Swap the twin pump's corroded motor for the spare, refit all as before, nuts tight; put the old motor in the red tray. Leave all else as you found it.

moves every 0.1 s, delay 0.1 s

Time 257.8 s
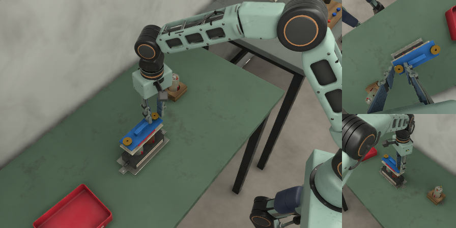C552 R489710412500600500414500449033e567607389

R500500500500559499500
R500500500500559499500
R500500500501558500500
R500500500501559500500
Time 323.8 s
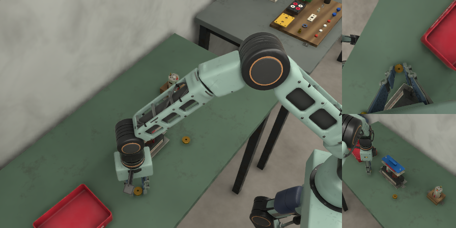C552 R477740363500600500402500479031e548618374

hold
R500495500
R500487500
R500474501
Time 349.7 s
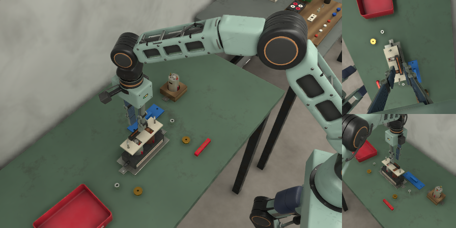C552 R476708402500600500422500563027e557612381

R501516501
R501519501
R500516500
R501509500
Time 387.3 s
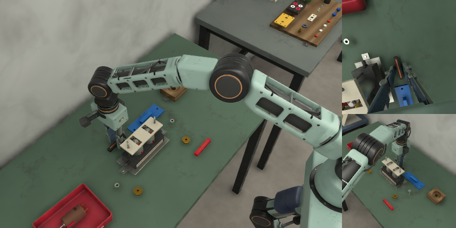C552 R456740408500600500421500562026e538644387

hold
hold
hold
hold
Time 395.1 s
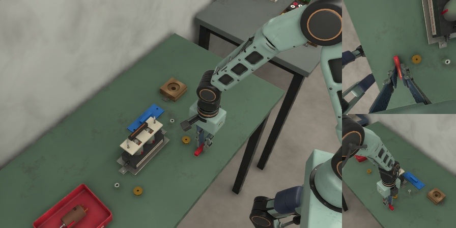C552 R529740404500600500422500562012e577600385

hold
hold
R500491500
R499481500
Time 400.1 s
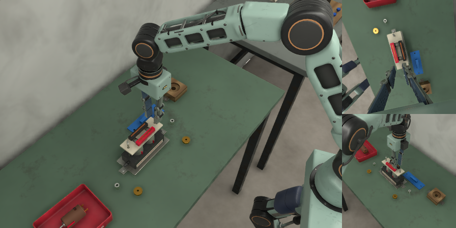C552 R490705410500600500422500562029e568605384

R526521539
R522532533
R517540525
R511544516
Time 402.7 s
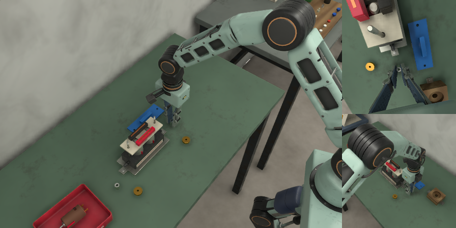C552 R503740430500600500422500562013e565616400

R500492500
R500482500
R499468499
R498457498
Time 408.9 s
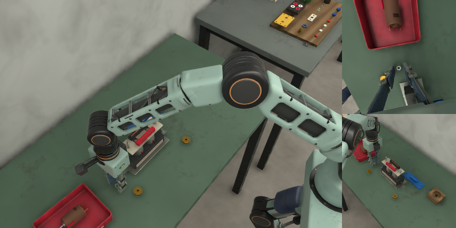C552 R461738367500600500422500563029e540628370

hold
hold
R500500500500500500479
hold
hold
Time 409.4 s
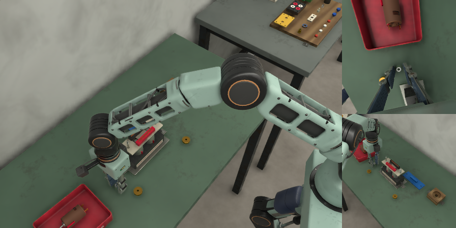C552 R461740367500600500422500563028e539629370

hold
hold
hold
hold
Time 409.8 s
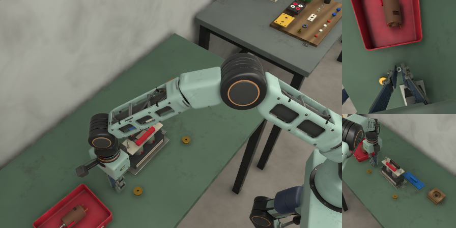C552 R461740367500600500422500563014e539629370

hold
R500492500
R500482500
R500467501
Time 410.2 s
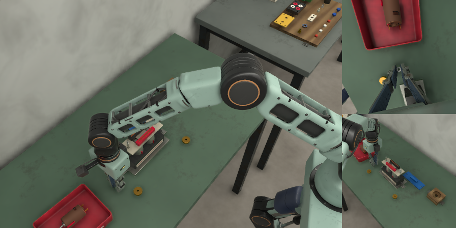C552 R461739367500600500422500563013e539629370

R501455503
R504449507
R506449513
R509453522
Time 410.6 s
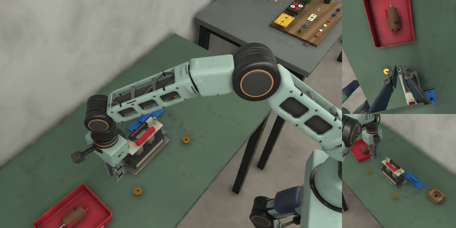C552 R462721369499600500422499563013e545621370

R513460530
R516475535
R516488536
R511499525
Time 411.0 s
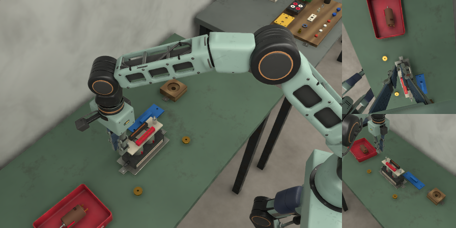C552 R467704381499600500422499563013e552613374

R505506513
R502507504
hold
R500500501
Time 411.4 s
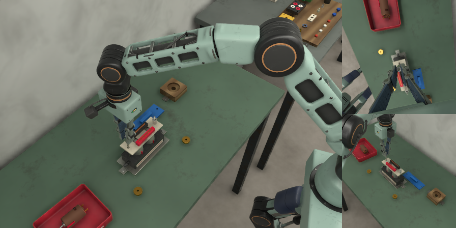C552 R470705388500600500422500563013e554613377

R499500500
hold
hold
R500504500e500502504
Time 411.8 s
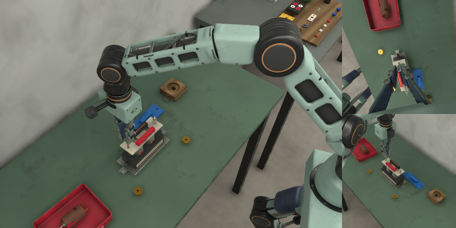C552 R470705388500600500422500563013e554613377

R500509500
R500513501
R500514500
R500517499
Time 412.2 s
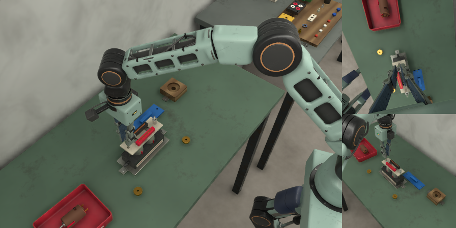C552 R470708388500600500422500563013e554614379

R500519500
R500516500
R500511500
hold
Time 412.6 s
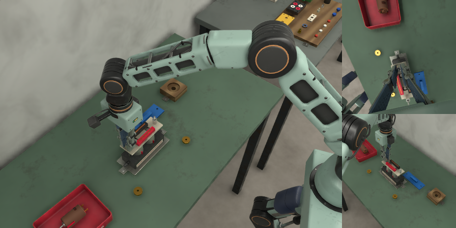C552 R470716388500600500422500563013e552616379

hold
R500504500500500499512
hold
hold
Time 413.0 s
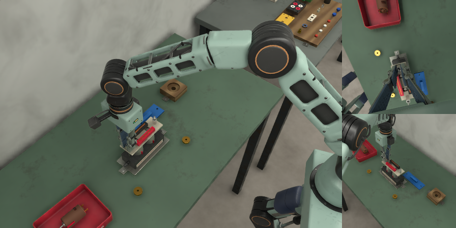C552 R470716388500600500422500563014e552616379

hold
R501500500
R500494500
R500485501
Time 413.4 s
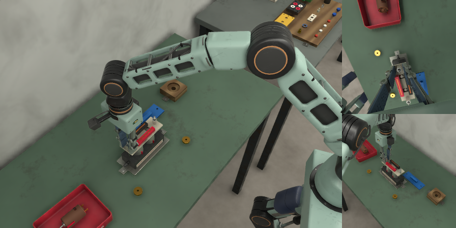C552 R470717388500600500422500563026e552616379

R501474505
R502469511
R505478523
R509492535
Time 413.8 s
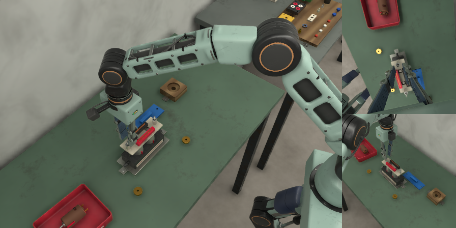C552 R471707391500600500422500563026e554613379

R511501545
R512506549
R511511549
R511517548
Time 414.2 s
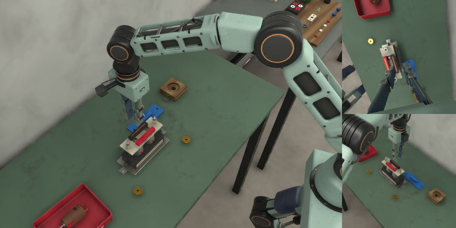C552 R475706409500600500422500563026e557615386

R510525544
R509532538
R507539528
R504540518
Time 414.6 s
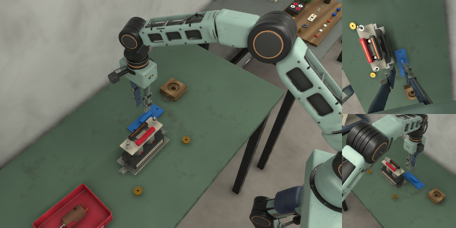C552 R479716428500600500422501563026e557622396

R502532508
R501521503
R500510500
hold
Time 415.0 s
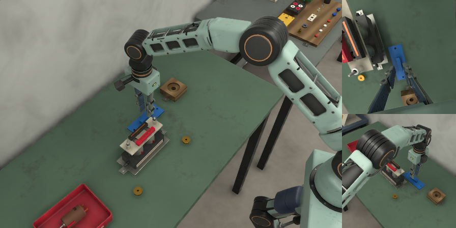C552 R480730433500600500422500563026e554628400

hold
R500500500
hold
R500500500
R500501500
R500507500
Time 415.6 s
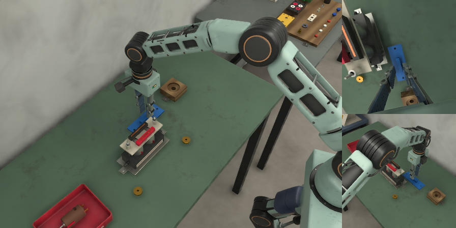C552 R480731433500600500422500563026e554628400

R499515501
R499519501
R500517500
R500510500
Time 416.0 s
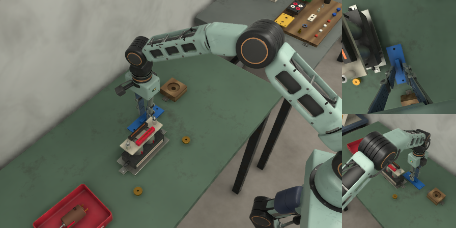C552 R480737433500600500422500563026e553631401

hold
hold
R500500500500500500481
hold
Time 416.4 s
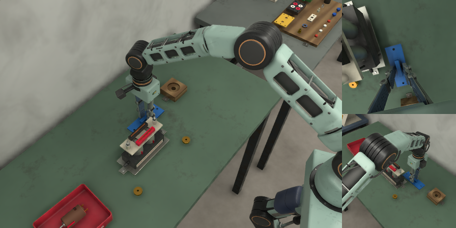C552 R480739433500600500422500563026e552632401

hold
hold
hold
hold
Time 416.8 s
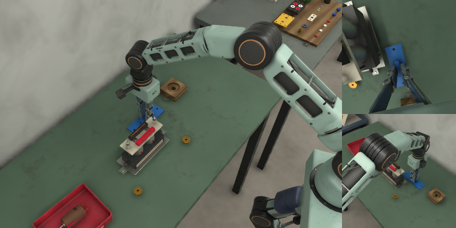C552 R480739433500600500422500563012e552632401

hold
hold
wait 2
R500493500
R500484500
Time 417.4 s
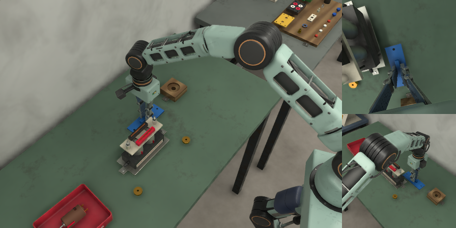C552 R480739433500600500422500563012e552632401

R500470498
R500459496
R500453491
R500453485
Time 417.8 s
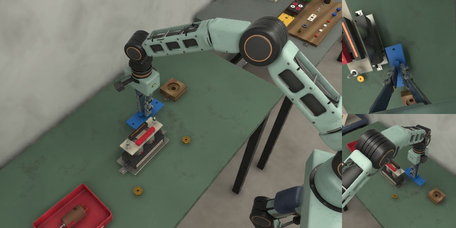C552 R480727433500600500422500563012e555626399

R499457477
R499463469
R499470461
R499479456
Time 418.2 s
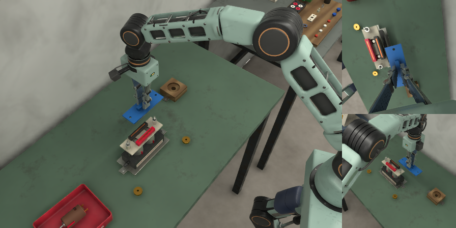C552 R480708423500600500422500563012e559616392

R499489456
R499496459
R500503473
R500507487
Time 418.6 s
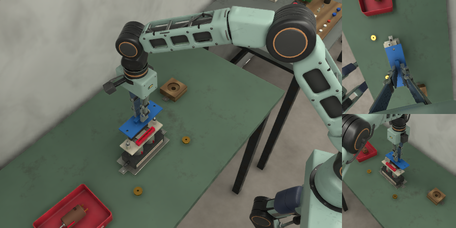C552 R480702404500600501422500563012e562609383

R500506496
hold
hold
R500500500
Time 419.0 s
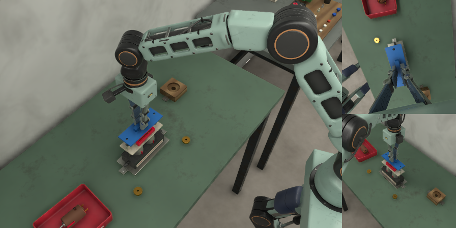C552 R480704400500600500422500563012e561608382

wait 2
R500504500
R500509500
R500512500
R500511500
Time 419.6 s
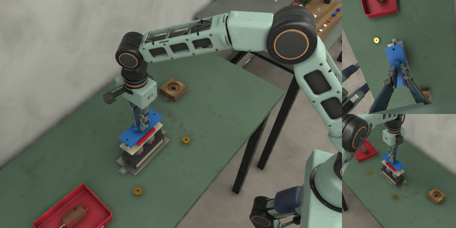C552 R480706400500600500422500563012e561609382

R500510500
R500509500
R500505500
hold
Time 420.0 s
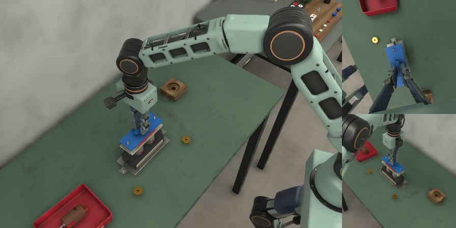C552 R480710400500600500422500563012e560610383

hold
R500504500500500500512
hold
R500503500
hold
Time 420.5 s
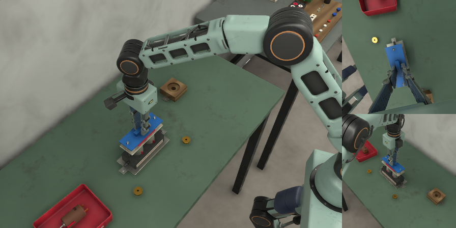C552 R480711400500600500422500563020e560610383

R500498500
R500490500
R499484494500496500500
R499483484500489500500
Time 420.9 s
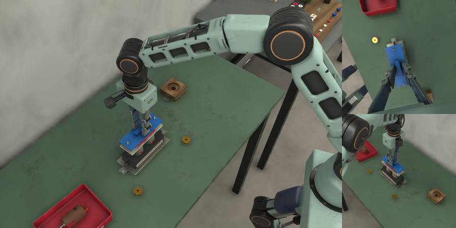C552 R479709400500600500422500563024e560610383

R498487469500479500517
R497492455500469500500
R496499447500464500500
R496505445500463500500
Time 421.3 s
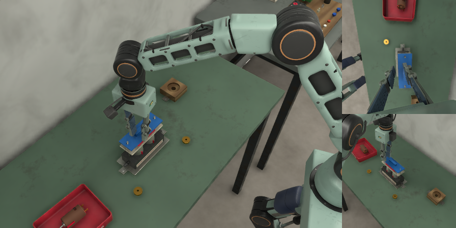C552 R479704388500600500407500536033e562607379

R497518452500468500500
R497535463500475500500
R498548476499483499500e482517504
R499552486499491500500e481520507
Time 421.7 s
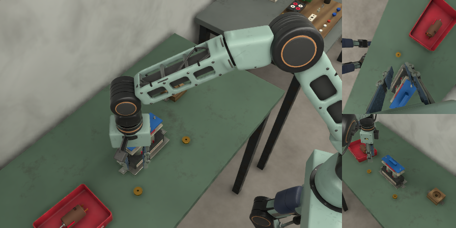C552 R477712367500600501401500488041e558608375

R500544494499496501500e485516505
R500530498
R500517500500500500500
R501508500
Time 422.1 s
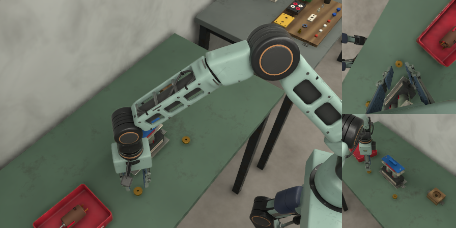C552 R477730363500600500402500479041e551615377

hold
hold
hold
hold
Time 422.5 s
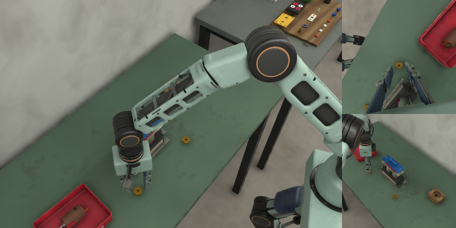C552 R477732363500600500402500479041e551616377

R500508500
R500516500
R500519500
R500517500
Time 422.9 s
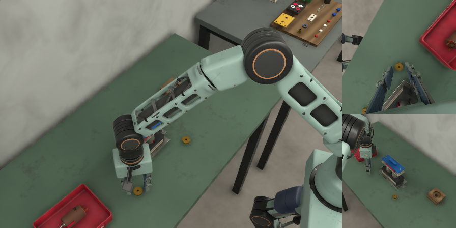C552 R477737363500600500402500479041e549618377

R500510500
R500503500
hold
R500500500500500500477
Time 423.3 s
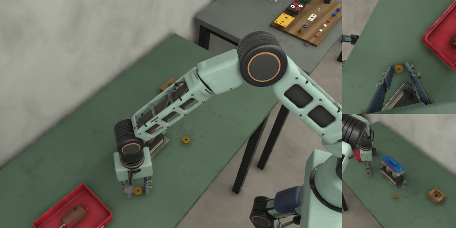C552 R477740363500600500402500479041e547620377

R500500500
hold
hold
hold
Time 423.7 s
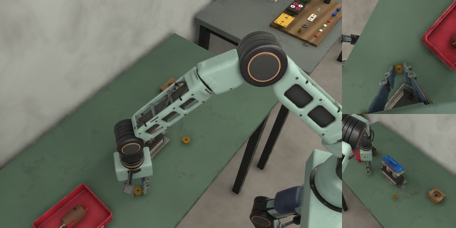C552 R477740363500600500402500479026e548620377

hold
hold
R500500500500500500490
hold
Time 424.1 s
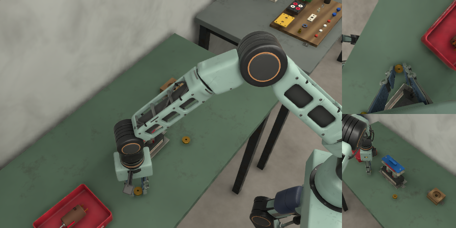C552 R477740363500600500402500479025e548620377

hold
hold
hold
R500490500
R500479500
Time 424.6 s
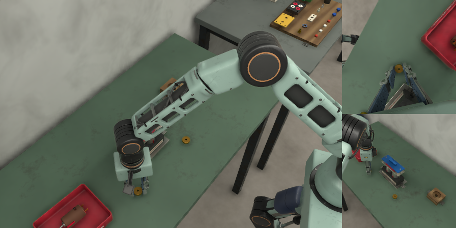C552 R477740363500600500402500479025e547620377

R500463501500499500500
R498450503500497500500
R498444507500493500500
R497445512500488500500
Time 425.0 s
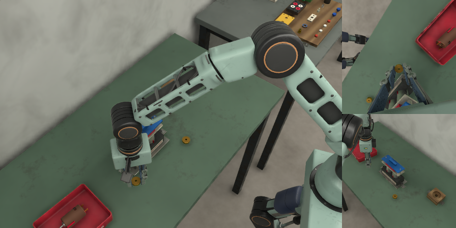C552 R477722364500600500403500476025e553613377

R493450522500479500500
R491462532500469499500
R487480543500458499500
R486498547500453499500
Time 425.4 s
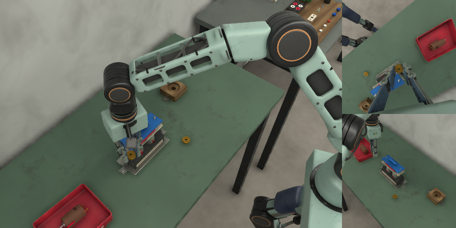C552 R474702375500600500419500442025e559610380

R489509537500464500500
R494512521500480500500
R498508507501491501500
R499504503
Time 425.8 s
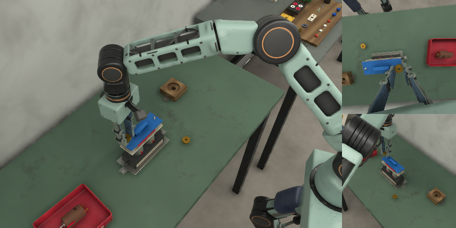C552 R470705388500600500453500412025e556617389

R500501501500499500500
hold
hold
hold
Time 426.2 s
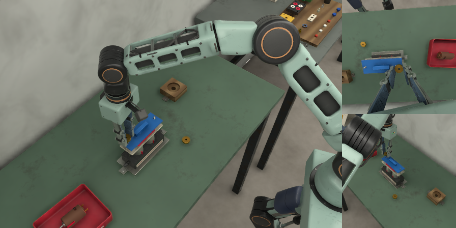C552 R470706389500600500454500411025e556618390

R501504500
R501508500
R500509500
R500508500
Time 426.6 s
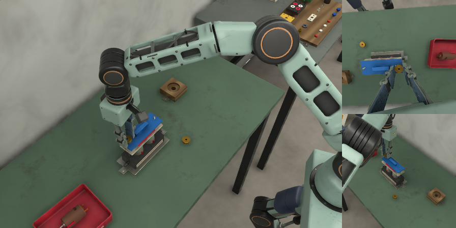C552 R470708389500600500454500411025e556618390

hold
R500502500
hold
hold
R500502500500525500500
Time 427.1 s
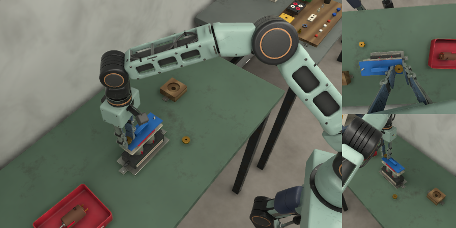C552 R470709389500600500454500411025e555619390

R500502500500550500500
R500502500500559500500
R500502500500560500500
R500502500500560500500
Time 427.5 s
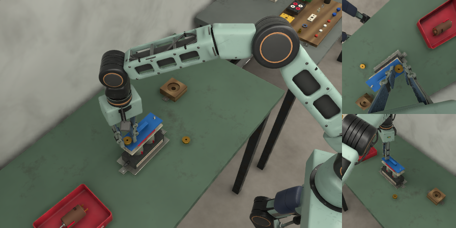C552 R470709389500600500408500461025e555617386

R500502500500560500500
R500502500501560500500
R499502500501561500500
R499502500500560500500
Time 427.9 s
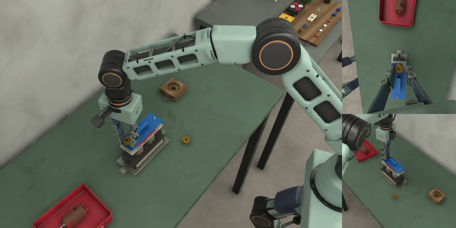C552 R470709388500600500412500548025e554614380

R499502500501559500500
R499502500501560500500
R499502500500560500500
R499502501501560500500
